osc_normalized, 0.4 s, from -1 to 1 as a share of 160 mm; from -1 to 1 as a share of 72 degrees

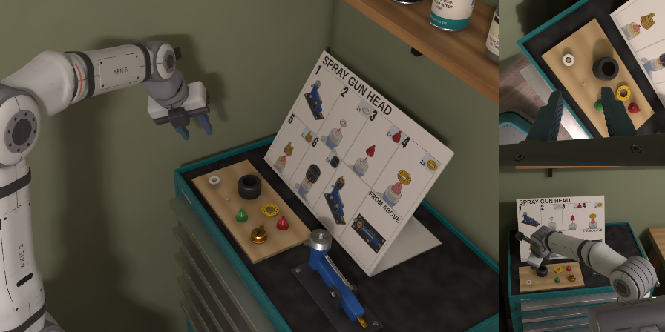R 561 165 202, 42 1 -91, 68 -67 30, 40. Camera -67 -661 980, 52 56 -65, 73 -68 1

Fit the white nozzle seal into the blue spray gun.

[0.073, 0.047, -0.302, 0.157, 0.019, -0.204, 0.27]
